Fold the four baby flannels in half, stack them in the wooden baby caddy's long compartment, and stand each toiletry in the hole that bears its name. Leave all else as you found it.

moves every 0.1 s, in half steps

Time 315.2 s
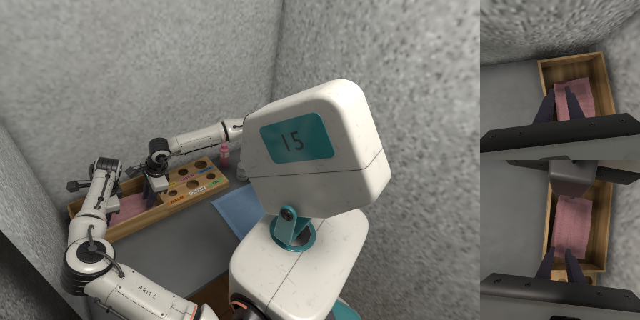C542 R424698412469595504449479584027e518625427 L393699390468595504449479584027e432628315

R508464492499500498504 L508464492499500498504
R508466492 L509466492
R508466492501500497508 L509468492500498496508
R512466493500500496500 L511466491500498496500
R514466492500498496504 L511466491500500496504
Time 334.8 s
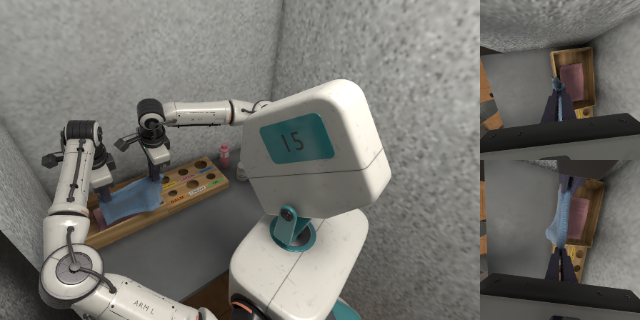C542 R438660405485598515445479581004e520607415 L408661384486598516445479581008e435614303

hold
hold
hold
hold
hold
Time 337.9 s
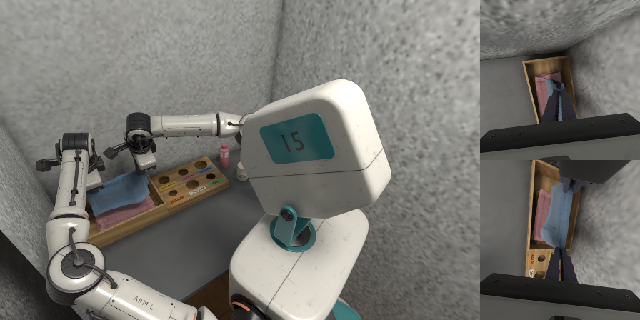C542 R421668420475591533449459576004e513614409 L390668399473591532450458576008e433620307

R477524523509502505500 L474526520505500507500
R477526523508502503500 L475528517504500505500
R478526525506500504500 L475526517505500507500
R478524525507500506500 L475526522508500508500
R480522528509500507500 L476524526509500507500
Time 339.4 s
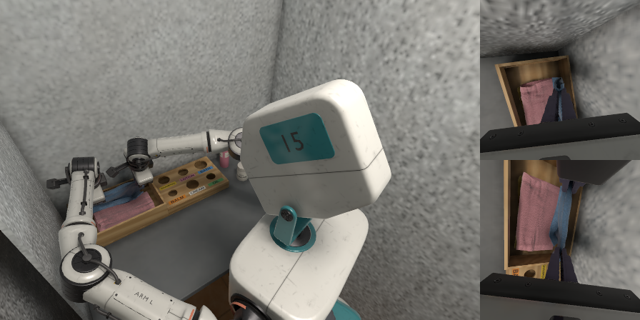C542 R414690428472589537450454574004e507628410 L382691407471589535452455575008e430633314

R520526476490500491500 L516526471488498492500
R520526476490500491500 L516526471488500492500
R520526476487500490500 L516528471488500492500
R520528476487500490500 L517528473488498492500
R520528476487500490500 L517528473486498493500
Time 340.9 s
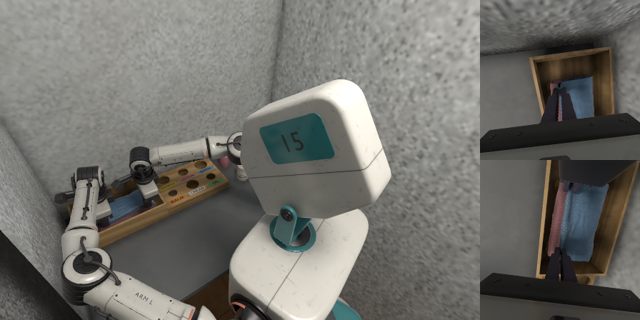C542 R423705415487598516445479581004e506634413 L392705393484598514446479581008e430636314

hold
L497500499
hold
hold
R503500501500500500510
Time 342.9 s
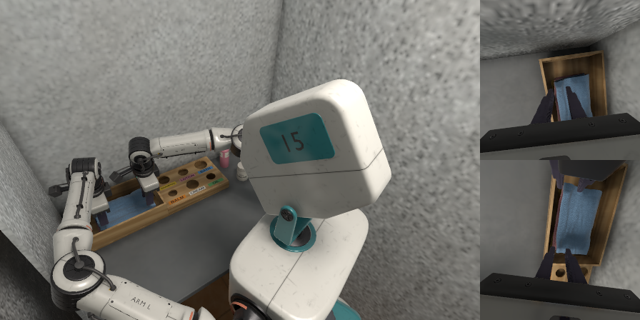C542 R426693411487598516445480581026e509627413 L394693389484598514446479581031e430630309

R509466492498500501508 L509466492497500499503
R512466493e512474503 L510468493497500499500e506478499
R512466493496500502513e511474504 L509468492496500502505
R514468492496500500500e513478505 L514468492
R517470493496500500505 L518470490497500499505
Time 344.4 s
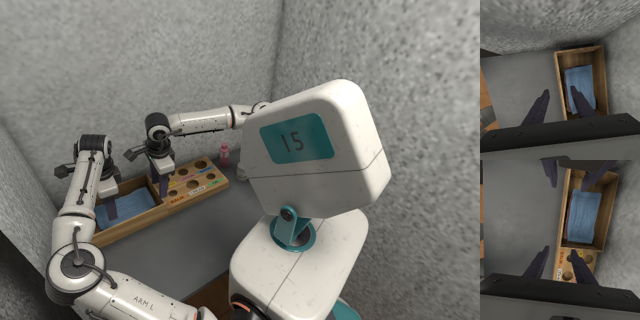C542 R440675407486599507445486583054e522613423 L407675384485599507445486582054e433619307

hold
hold
B500500497
B500500487
B500500474
L502500504 B500500460
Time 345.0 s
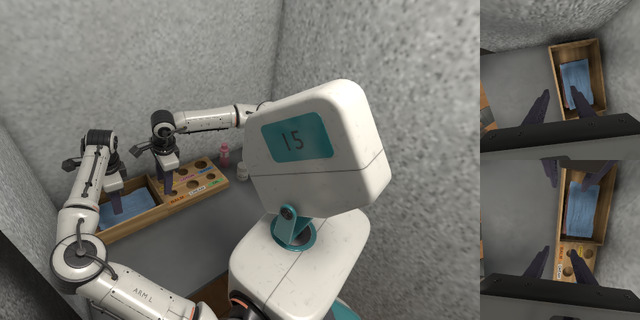C542 R444675412486599508450486585054e525613424 L410675392486599508450486585054e432619311

R501500502 B500500449
R503500501 B500500439
R503500501 L501500502 B500500433
B500500428
B500500427
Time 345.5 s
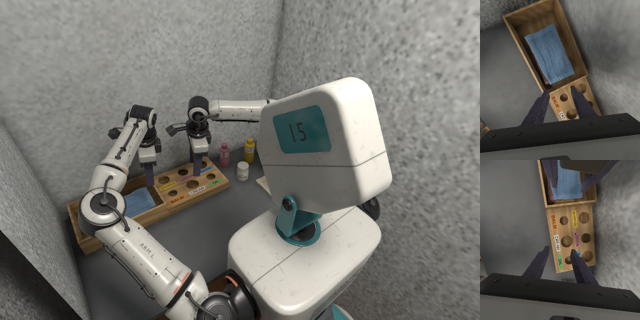C542 R469675436488599511473486595054e549613426 L431675424488599511472486595054e432619339

B500500428
R500500500 B500500432
B500500439
B500500448
B500500459
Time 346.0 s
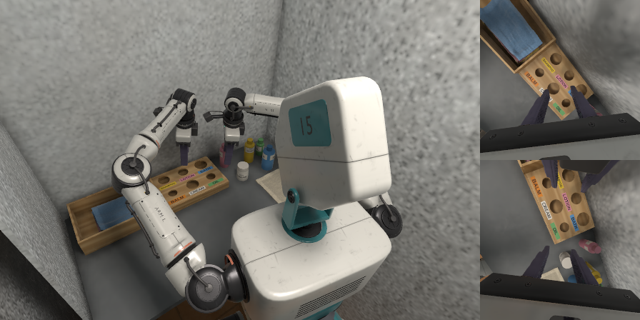C542 R497675451491599513496486599054e574613423 L457675449491599513495486599054e439619367

L499500498 B500500471
R497500499 L497500499 B500500484
R497500497500500500500 L495500498500500500500
hold
hold
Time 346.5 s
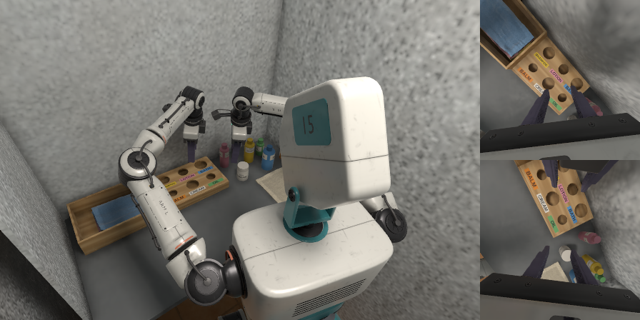C542 R502675452491599513500487599054e579613421 L462675452491599514499486599054e442619373

hold
hold
R500496504 L504500494499498498500
R501492508503498501500 L510502487499496498500
R502486514506496504500 L518504477500494496500
R502480521507496506500 L526506469499492492500
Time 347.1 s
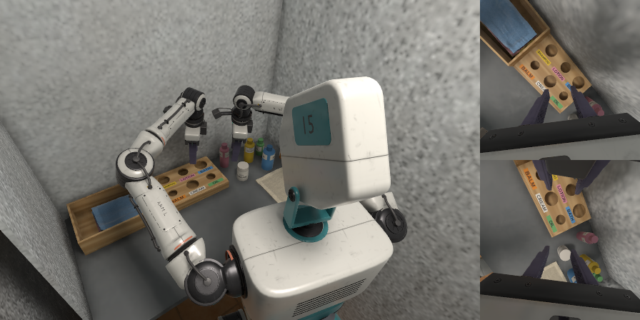C542 R502673454490598515498484599054e580613421 L464676449493599513496486599054e440619372

R504476524509494505500 L533508462498490490500
R504474529511494504500 L540512457496488491500
R504472529511494504500 L542512456496486491500e486496482
R502474530509494505500 L545512459498486490500e488494483
R501476528509494505500 L548514464498486490500
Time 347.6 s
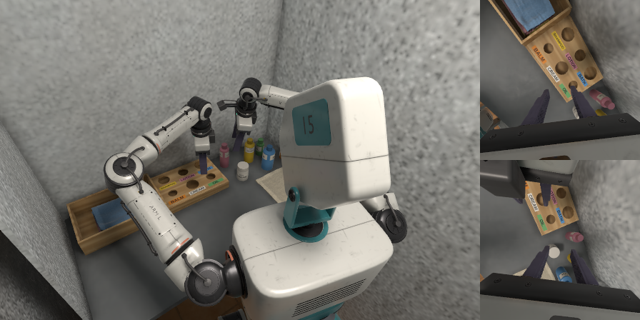C542 R503666462484596523494476597054e584611421 L475678438500599511484489598054e435619367

R501478528509496505500 L549514468497486488500
R500480526509496505500 L554516474497488488500
R500484524509496505500 L557518480500488489500
R499486522509496505500 L557518486500486491500
R498488520509498505500 L558518488499486492500e512498512
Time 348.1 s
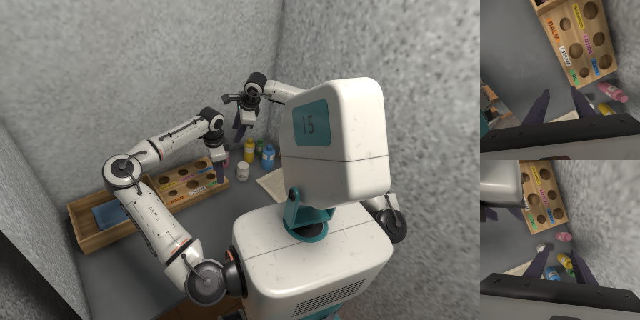C542 R503661469479593530491468594054e586610421 L490683431508599511470492595054e435620367

R495488519509498505500 L559520490499488492500e514496513
R495490519508498503500 L558520492500488491500e514498513
R495492518508498503500 L558520492500488491500
R494492516508498503500 L558518492499488492500
R496492515506498504500 L559520494499490492500
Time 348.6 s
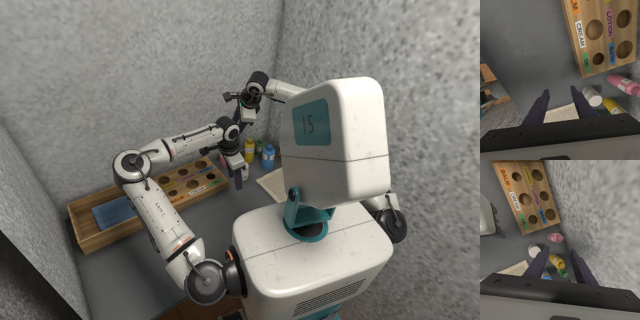C542 R502659474475590536491460591054e587610421 L506688429514598512458495591054e440620372

R496492515506498504500 L559520494499490494500
R495494513505498502500 L558522497501490493500
R494494511505498502500 L558522497501492493500e526500519
R493494509 L556524498499492494500e531498521
R497496508503500503500 L556524500500492496500
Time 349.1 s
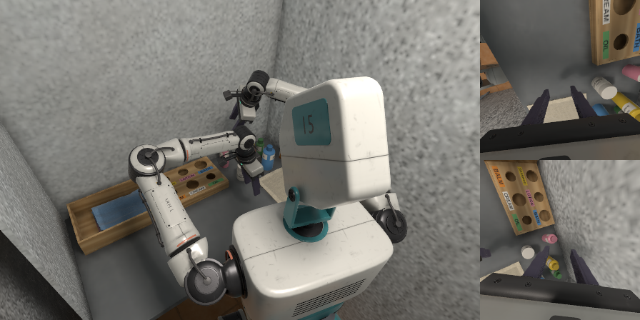C542 R500657477472587540490456589054e587610421 L522694428518597513450498587054e447620378

R498498505 L556526504500494496500
R498498505503500501500 L554526509500496496500
R498496505 L553524516500496496500
R497498503 L552524523502496495500
R499498503501500502500 L549524527503496497500e544510522
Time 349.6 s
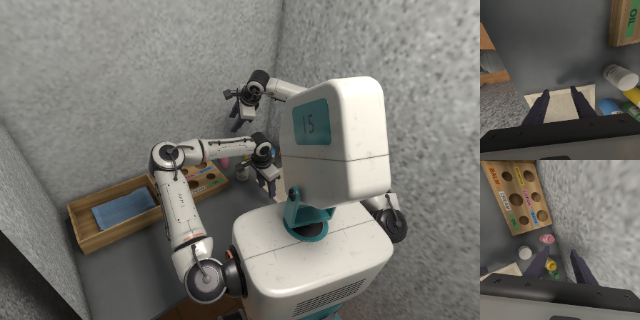C542 R500656479471586542491454588054e587610421 L537701431521597514446500584054e458624385

R498498501 L546526530501496497500
R499498503 L542528532
L538534532501498497500
R498500501 L527538523
L519540514
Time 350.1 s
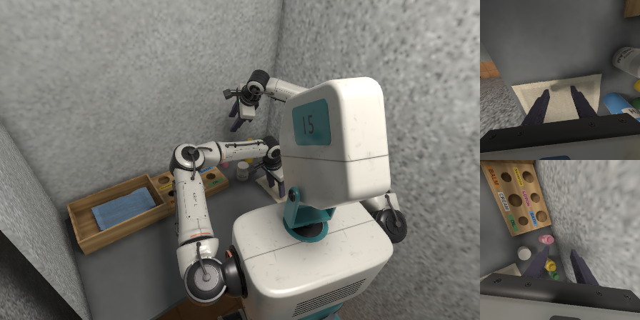C542 R499656479471586542491454588054e587610421 L548710439522596515444500583054e469630391

L509530507
L503518503
L500508500
hold
hold
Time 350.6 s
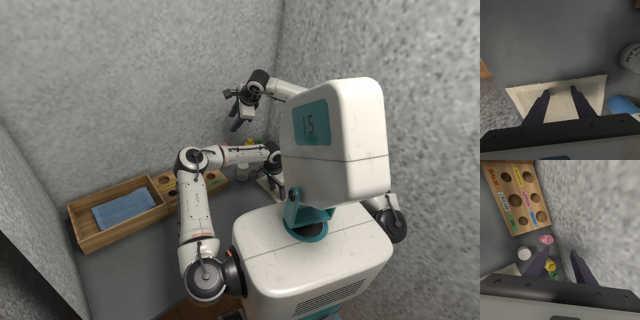C542 R499656479471586542491454588054e587610421 L549715440523596515444500583054e471633392

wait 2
L500502500
L500504500
hold
L500502500
hold
L500502500
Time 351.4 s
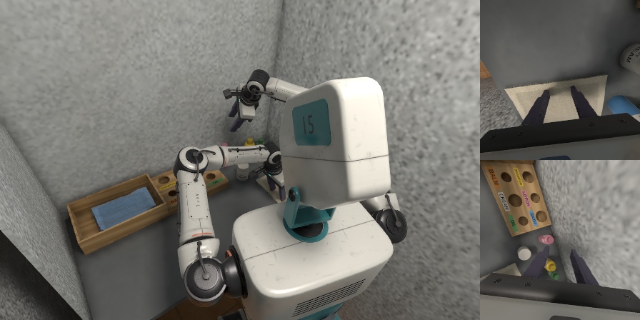C542 R499655479471586542491454588054e587610421 L549716440523596515444500583054e471633392

L500504500
L497504499
L494504496
L487504490
L478504484499500503500
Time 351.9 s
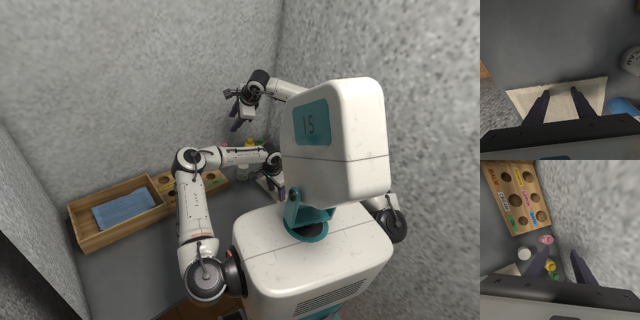C542 R499656479471586542491454588054e587610421 L548716439523596516444500583054e469633392

L469504479498500505500
L464504476496500506500
L463506475
L462506473495500504500
L461506471496500506500
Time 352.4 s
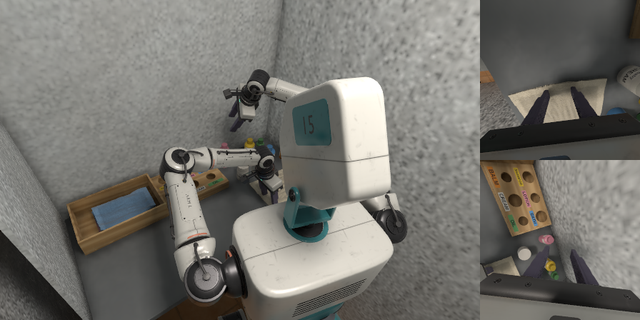C542 R499655479471586542491454588054e587610421 L539716432520597514444500583054e462632389

L459506472496500506500
L459506472496500506500
L459506472496500506500
L459506472496500506500
L459506472496500506500
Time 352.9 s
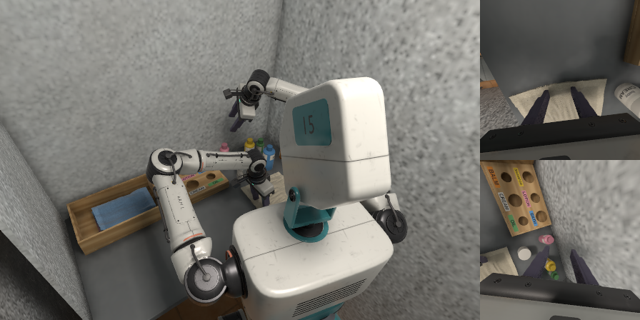C542 R499655479471586542491454588054e587610421 L529716426517598512443500582054e454630386

L459506472496500506500
L459506472496500506500
L459506472496500506500
L459506472493500505500
L459506472493500505500
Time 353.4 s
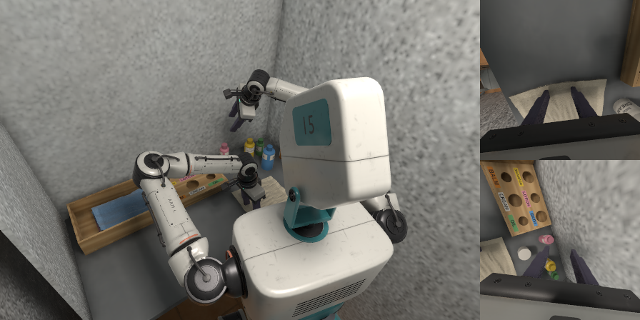C542 R499655479471586542491454588054e587610421 L520716419514599509443500582054e446629381

L460506474496500506500
L459506472496500506500
L459506472496500506500
L459506472496500506500
L459506472494500507500
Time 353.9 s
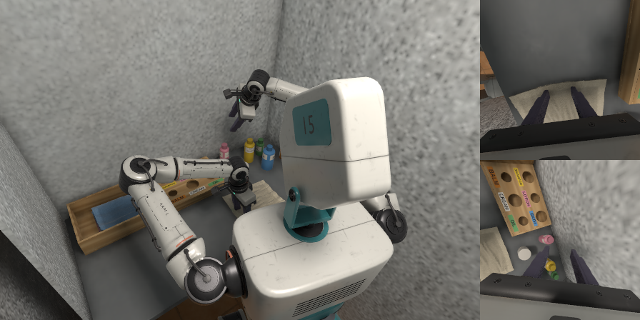C542 R499655479471586542491454588054e587610421 L510716412511599508443500582054e439628376

L459506472
L459506472496500506500
L459506472496500506500
L459506472494500507500
L459506472494500507500
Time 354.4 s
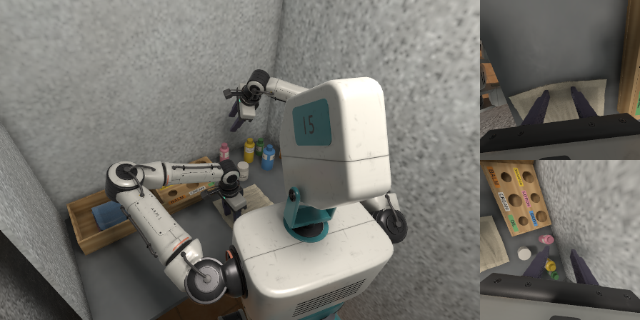C542 R499655479471586542491454588054e587610421 L501717406507600505443500582054e433628370

L459506472496500506500
L458506473496500506500
L458506473496500506500
L459506472494500507500
L459506472494500507500
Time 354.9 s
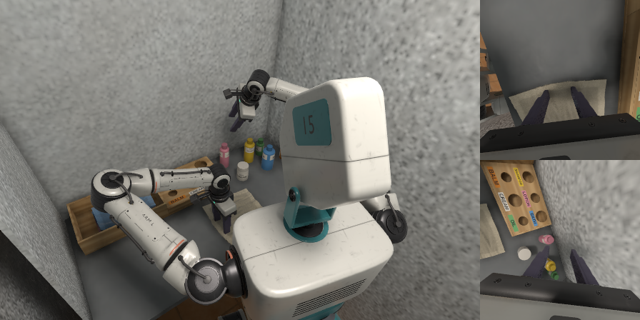C542 R499655479471586542491454588054e587610421 L491717399504600502443500582054e427628363

L462506473496502506500
L463506475496502506500
L470506480
L478506485497500503500
L484504489
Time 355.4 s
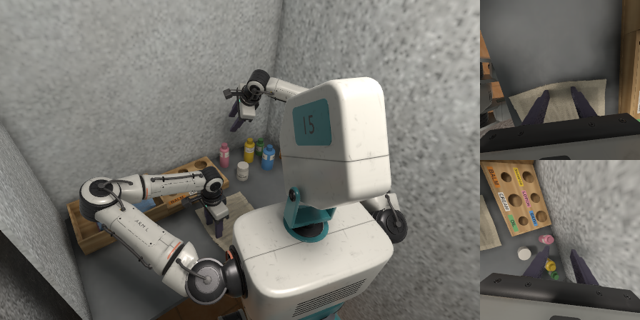C542 R499655479471586542491454588054e587610421 L485717395502600501444500583054e422629356

L491504493497500503500
hold
hold
R500504496
R502508488498498496500
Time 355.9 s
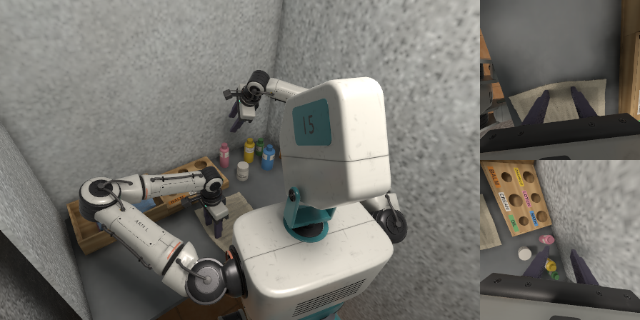C542 R499656479471586542491454588054e587610421 L485717395501600501444500583054e422629356

R504514479497494493500
R504520468494492492500
R507526462492492491500
R510530457490490487500
R511530456490488487500
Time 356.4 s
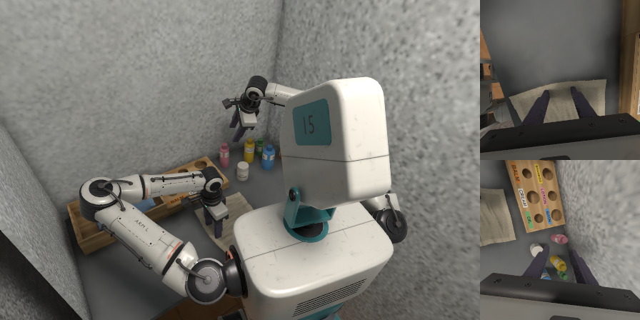C542 R501662469477591534479461590054e588611422 L485717395501600501444500583054e422629356

R509530455491490489500
R510532457491490489500
R509534455491490489500
R510532457491490489500e502498499
R511532456492490491500
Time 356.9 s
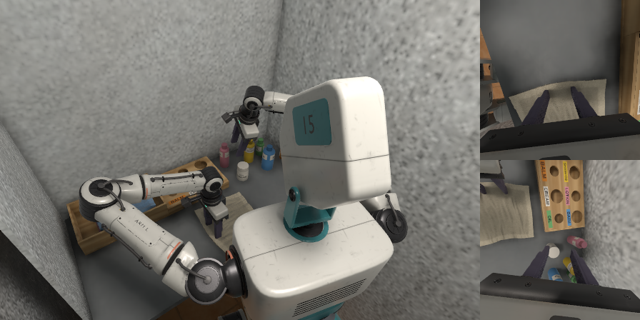C542 R504671456483596524467471590054e588611422 L485717395501600501444500583054e422629356

R510532457492492491500
R510534458492492491500
R510534457492492491500
R510534458492492492500
R512534458492492492500
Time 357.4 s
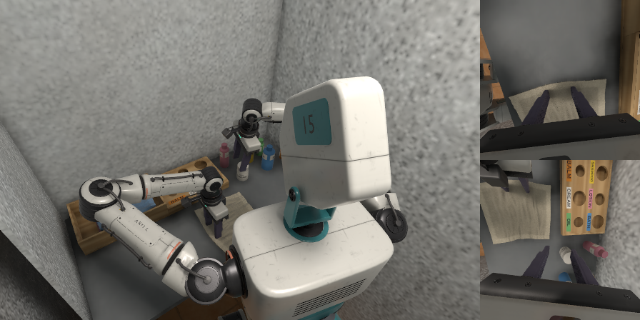C542 R507681445489598516458481589054e589613423 L485717395501600501444500583054e422629356

R512532458492492492500
R512532458491492493500
R514532457491492493500
R514530457493492494500
R514530457493492494500
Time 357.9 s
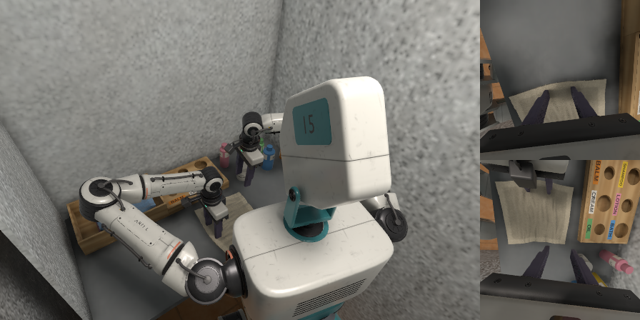C542 R511688434494599509451489586054e590615425 L485717395501600501444500583054e422629356

R514532457491492493500
R513534460491492493500e499506503
R511536460493492494500
R512538462496494495500
R510542467495496498500
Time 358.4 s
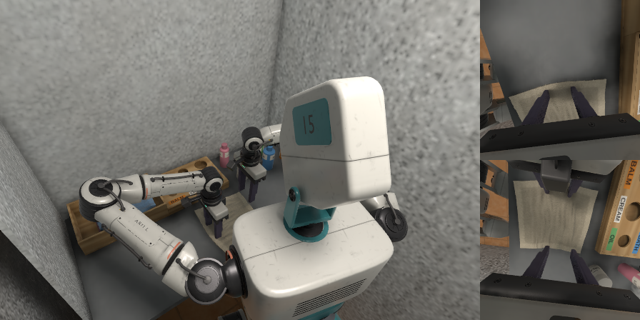C542 R515699422499600502444498583054e589617426 L485717395501600501444500583054e422629356

R506546473
R505550481497498499500
R502552484
R500548489
R501542493
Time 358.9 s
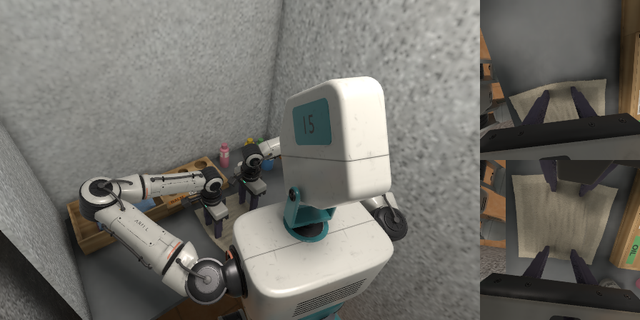C542 R516713417500600500443500582054e587623428 L485717395501600501444500583054e422629356

R500528496
R500516500
R498508501
hold
hold
R500500500
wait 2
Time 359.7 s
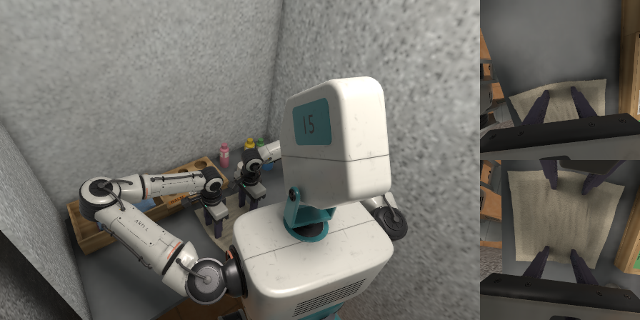C542 R516716417499600500443499582054e586625429 L485717395501600501444500583054e422629356

R500502500 L497506497
R500504500
hold
R500502500
R500504500
hold
R500504500
hold
R500506500500500500496 L497504497498500501496
hold
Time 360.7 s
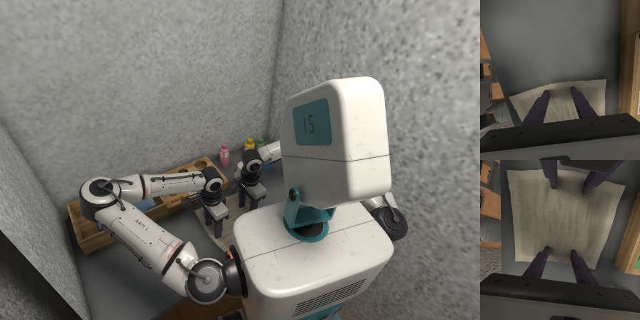C542 R516717417499600500443499582054e586625429 L485717395501600501444500583054e422629356

L497506497
L497506497
hold
hold
R500506500502500499494 L497504497499500503494
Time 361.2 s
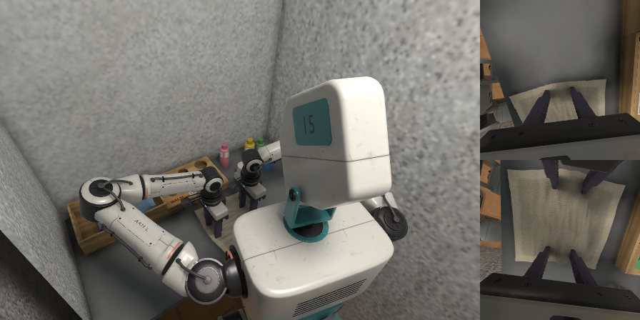C542 R516717417499600500443499582051e586625429 L485717395501600501444500583051e422629356

hold
R499504503500500500494 L497506497498500501494
hold
R499506503500502500493 L497506499498500501494
hold
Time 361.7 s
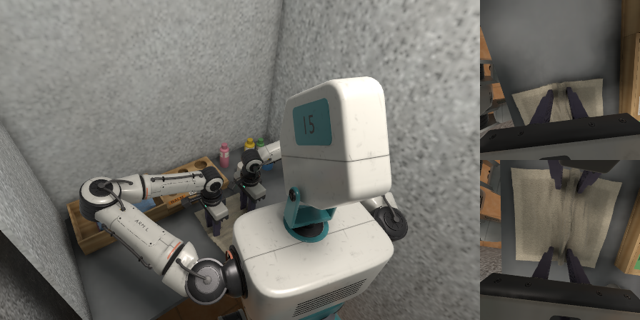C542 R516717417499600500443499582033e586625429 L485717395501600500444500583034e423629357

R501504502500500500495 L497504499500500500493
L497506499
R501504502500500500497
R501506502
R501506502502500499496 L497506499498500501494
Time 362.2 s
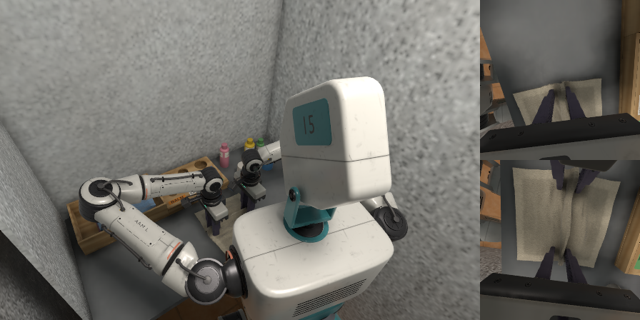C542 R516717417499600500443499582026e586626429 L485717395501600501444500583028e422629356

hold
R501506502499500498493 L497504499498500501494
hold
R501506502500500500494 L497506499501500502494
hold
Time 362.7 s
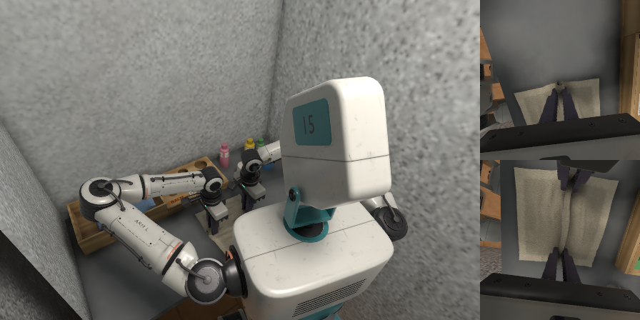C542 R516717417500600500443500582012e586626429 L484717395500600501444500583012e422629356

R501504502500500500496 L497506499498500501495
hold
R503506501
L497506499
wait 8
L497504499
L497506499
hold
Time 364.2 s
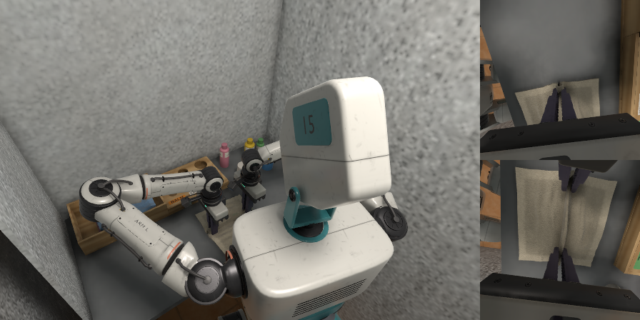C542 R515717417499600500443499582008e586626429 L484716395500600500444500583008e423629357

hold
hold
hold
L497504499
hold
L497506499
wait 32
R503508501
hold
R503506501
hold
hold
R503500501 L497500499
R503492501 L497492499
R502478499501500497500 L498478501
R502462499 L498462501
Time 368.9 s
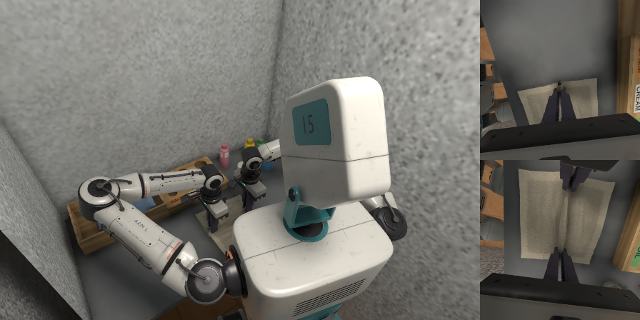C542 R516713417500600501443500582007e587624428 L484713395500600500444500583006e422628356

R500452500499502498500 L497450503
R500446500 L498446505
R499444503 L496446506
R498446505502502499500 L493446509501502502500
R495446509503504501500 L491448515e508474492
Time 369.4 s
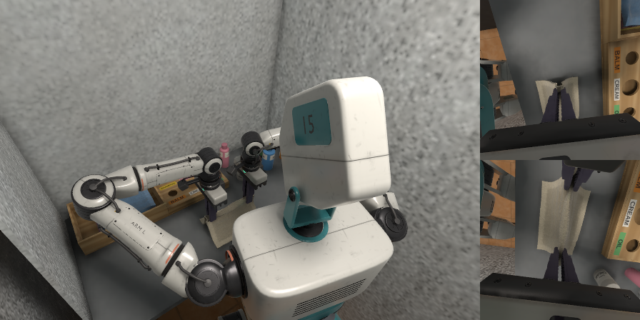C542 R515698417501600501445500583007e588618426 L483698397500600501444499583006e423623353

R496448511503504501500 L492448517501504502500
R495450513503506501500 L491450519503506503500
R492452517503508501500 L487452521503508503500
R490452517503508503500 L484454524503508503500
R491456519503508503500 L484454529503508503500
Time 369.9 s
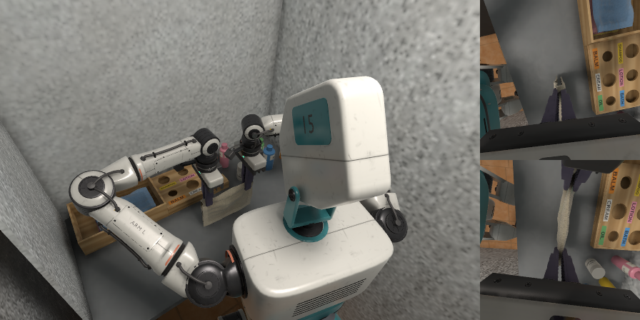C542 R514686421499600503450497586007e589613424 L480686402498600503449496586006e424618351

R491458524505510502500e496480486 L486458532503510503500
R489462524504510500500e494480485 L485462535503512503500
R489464524503512503495 L482464538503512503500
R490466526505512502500 L483466542505512502500e512488508
R489468529505512502500 L484470544505512502500e513488510
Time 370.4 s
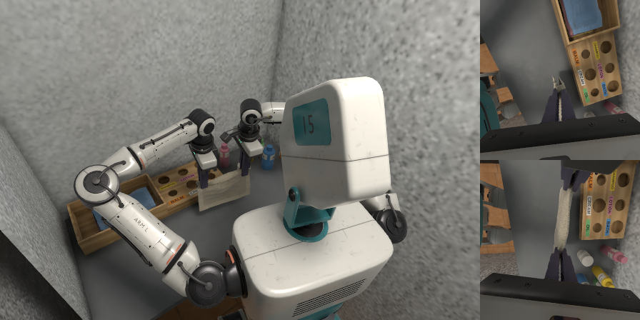C542 R510674429497600508460492591005e588609420 L475674413497600507460492591006e427615353

R488472527505514502500 L482472545506512504500
R489474529505514502500 L483474547506514504500
R489476531505514502500 L483476547505514502500
R488478532505514502500 L483476547503514503500
R487480530505516502500 L482478549505514502500
